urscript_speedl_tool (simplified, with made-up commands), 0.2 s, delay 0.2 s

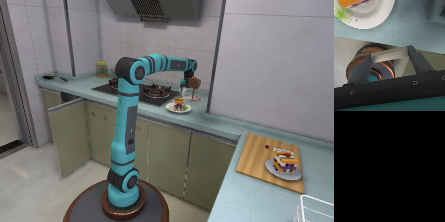R 174 482 1411, 1 100 -1, 100 -1 -7, 72. Base. Camera 1030, 2 39 92, 100 -6 0

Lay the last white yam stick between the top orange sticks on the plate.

speedl(in_tool([0.185, -0.063, 0.053, -0.01, 0.04, -0.07]), a=5)
rq_move(93)
set_base([0.000, 0.000, 0.00])
